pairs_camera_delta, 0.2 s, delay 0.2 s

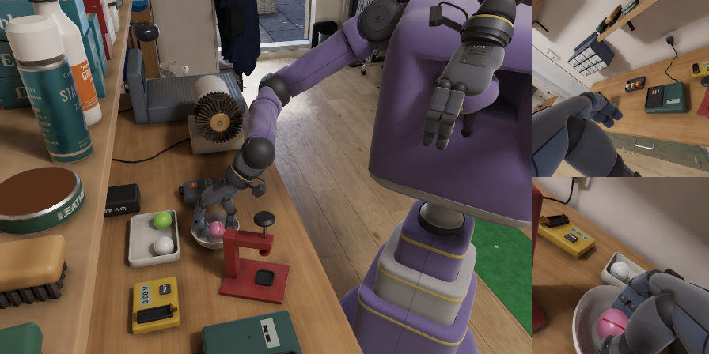R -115 113 924, -2 88 48, -99 4 -13, 34, tips 17 14 106, 26 63 107, 7 63 107. L 263 -80 597, 1 81 58, 52 -50 69, 83, tips 17 11 104, 26 -92 107, 7 -92 107. Camera 669, 0 -81 -58

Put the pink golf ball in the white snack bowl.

R: position x=+0 y=+1 z=+0 rotation rx=+0.0 ry=+0.1 rz=-0.1 grip=+5 thumb thumb_x=+0 thumb_y=-4 thumb_z=+0 index index_x=+0 index_y=+3 index_z=+0 middle middle_x=+0 middle_y=+3 middle_z=+0 | L: position x=+0 y=+0 z=+0 rotation rx=+0.0 ry=+0.0 rz=+0.1
